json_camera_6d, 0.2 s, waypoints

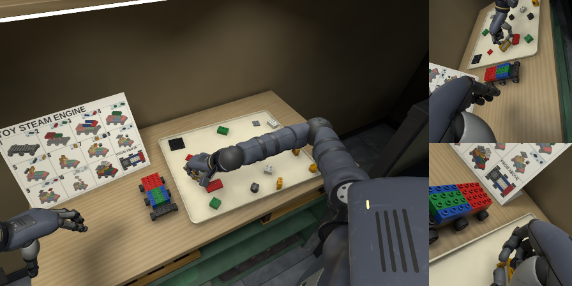R -65 130 925, -11 66 74, -80 -50 33, 2, tips 18 34 106, 18 60 108, 6 43 74, -10 40 66, -21 39 60. L -335 226 562, -2 71 71, -53 59 -60, 96, tips 15 12 123, 21 -106 124, 4 -106 125, -13 -107 122, -28 -104 102. Base. Camera 818, 2 -71 -71
{"right": {"position": [-0.065, 0.130, 0.925], "rotation": [-0.585, 0.559, -0.587, -0.803, -0.497, 0.327], "gripper": 0.002, "thumb": [0.018, 0.034, 0.106], "index": [0.018, 0.060, 0.108], "middle": [0.006, 0.043, 0.074], "ring": [-0.010, 0.040, 0.066], "little": [-0.021, 0.039, 0.060]}, "left": {"position": [-0.335, 0.226, 0.562], "rotation": [0.846, 0.387, -0.367, -0.533, 0.593, -0.604], "gripper": 0.096, "thumb": [0.015, 0.012, 0.123], "index": [0.021, -0.106, 0.124], "middle": [0.004, -0.106, 0.125], "ring": [-0.013, -0.107, 0.122], "little": [-0.028, -0.104, 0.102]}, "base": [0.000, 0.000, 0.000]}

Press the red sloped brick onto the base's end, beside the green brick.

{"right": {"position": [-0.029, 0.122, 0.937], "rotation": [-0.794, 0.416, -0.442, -0.604, -0.618, 0.504], "gripper": 0.003, "thumb": [0.018, 0.034, 0.106], "index": [0.018, 0.059, 0.108], "middle": [0.006, 0.043, 0.074], "ring": [-0.010, 0.040, 0.066], "little": [-0.021, 0.040, 0.058]}, "left": {"position": [-0.335, 0.227, 0.561], "rotation": [0.846, 0.385, -0.369, -0.533, 0.592, -0.605], "gripper": 0.096, "thumb": [0.015, 0.012, 0.123], "index": [0.021, -0.106, 0.124], "middle": [0.004, -0.106, 0.125], "ring": [-0.013, -0.107, 0.122], "little": [-0.028, -0.104, 0.102]}, "base": [0.000, 0.000, 0.000]}
